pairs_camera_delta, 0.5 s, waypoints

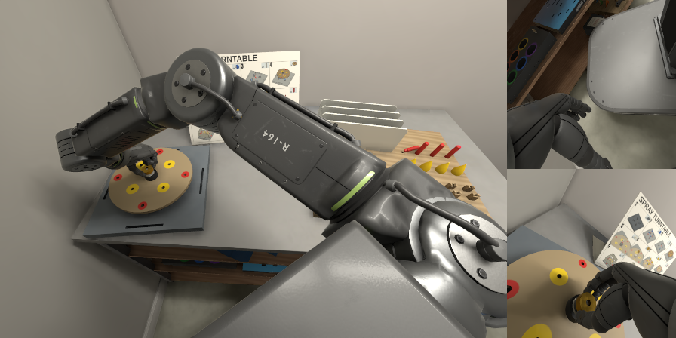R -308 -1 580, 1 62 78, 31 -75 59, 22, tips 15 21 104, 20 56 105, 5 55 105, -9 36 47, -18 35 43. L -249 712 641, -14 90 42, -27 38 -89, 81, tips 13 10 103, 18 -89 104, 3 -90 105, -11 -90 102, -24 -88 86. Base. Head -32 52. Camera 1376, 0 -62 -79

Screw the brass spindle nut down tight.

R: position x=+0 y=-2 z=-2 rotation rx=+0.7 ry=+4.0 rz=+6.0 grip=-15 thumb thumb_x=-2 thumb_y=+15 thumb_z=-4 index index_x=-1 index_y=-7 index_z=-2 middle middle_x=+0 middle_y=-7 middle_z=-2 ring ring_x=+0 ring_y=+1 ring_z=+0 little little_x=+0 little_y=+0 little_z=+0 | L: position x=+1 y=+0 z=+0 rotation rx=-0.1 ry=-0.1 rz=+0.1 | base forward=+0 left=+0 turn_left=+0.0
